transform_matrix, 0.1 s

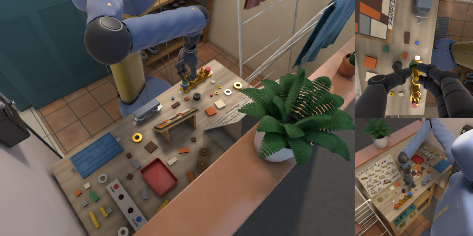R 470 -318 151, -6 3 -100, -89 46 7, 9, tips 0 -17 176, 15 17 178, -15 14 177. Base. Camera 722 -1112 1009, -19 51 -84, 93 36 1
matrix: -0.460 -0.886 -0.060 0.470 -0.888 0.459 0.027 -0.318 0.004 0.066 -0.998 0.151; gripper: 0.009; thumb: 0.000 -0.017 0.176; index: 0.015 0.017 0.178; middle: -0.015 0.014 0.177
base: 0.000 0.000 0.000

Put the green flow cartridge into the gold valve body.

matrix: -0.460 -0.886 -0.063 0.482 -0.888 0.458 0.034 -0.264 -0.001 0.072 -0.997 0.144; gripper: 0.000; thumb: 0.000 -0.007 0.172; index: 0.015 0.008 0.174; middle: -0.015 0.008 0.175
